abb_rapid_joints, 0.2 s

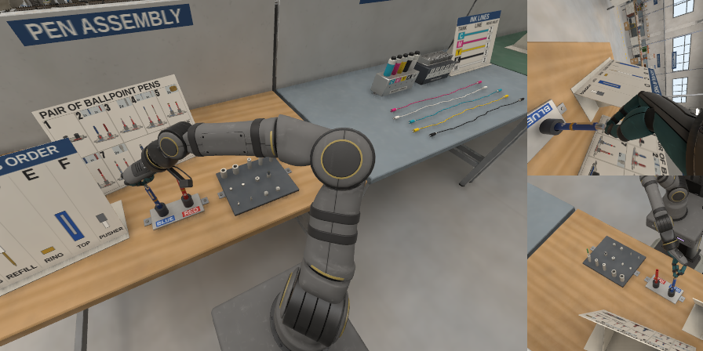R joints 50 37 89 106 -23 27 -60, 489 241 168, 51 7 -86, 0 100 9, 0, tips 12 35 104, 14 43 105, 6 37 58. Torso joints 493. Base. Camera 11 124 614, 60 -29 -74, -44 -90 0
MoveAbsJ [50.2,37.3,89.3,106.3,-23.2,27.2,-60.3], vmax, fine, tool0;
g_MoveTo 0.0;
Set_thumb [11.8,35.1,104.3];
Set_index [14.3,43.4,105.2];
Set_middle [5.6,36.8,58.4];
Set_torso [492.8];
Set_base [0.0,0.0,0.0];

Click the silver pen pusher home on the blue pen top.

MoveAbsJ [50.3,37.3,89.5,106.0,-23.1,27.6,-60.3], vmax, fine, tool0;
g_MoveTo 0.5;
Set_thumb [13.6,41.7,103.4];
Set_index [15.1,37.8,103.7];
Set_middle [5.6,36.8,57.5];
